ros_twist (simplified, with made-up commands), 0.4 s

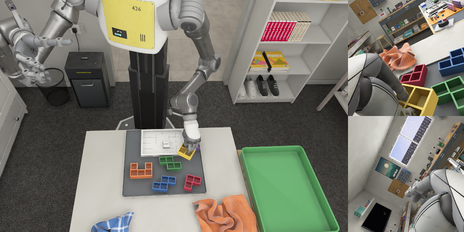R 557 -24 674, -2 99 14, 100 2 -4, 104, tips 9 -10 133, 25 112 135, 7 113 135, -11 113 131. L 382 351 82, 23 1 -97, -81 -54 -20, 0, tips 17 -39 134, 17 -61 135, 7 -49 68, -11 -47 60. Base. Camera 976 371 1087, -61 -10 -79, -25 97 6

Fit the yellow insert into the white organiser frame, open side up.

right_twist: {linear: {x: 0.000, y: -0.001, z: 0.000}, angular: {x: 0.00, y: 0.00, z: 0.00}}
right_gripper: {position: 0.104}
right_thumb: {thumb_x: 0.000, thumb_y: 0.000, thumb_z: 0.000}
right_index: {index_x: 0.000, index_y: 0.000, index_z: 0.000}
right_middle: {middle_x: 0.000, middle_y: 0.000, middle_z: 0.000}
right_ring: {ring_x: 0.000, ring_y: 0.000, ring_z: 0.000}
left_twist: {linear: {x: -0.044, y: -0.072, z: 0.000}, angular: {x: 0.00, y: 0.00, z: 0.69}}
left_gripper: {position: 0.000}
left_thumb: {thumb_x: 0.000, thumb_y: 0.000, thumb_z: 0.000}
left_index: {index_x: 0.000, index_y: 0.000, index_z: 0.000}
left_middle: {middle_x: 0.000, middle_y: 0.000, middle_z: 0.000}
left_ring: {ring_x: 0.000, ring_y: 0.000, ring_z: 0.000}
cmd_vel: {linear: {x: 0.000, y: 0.000}, angular: {z: 0.000}}
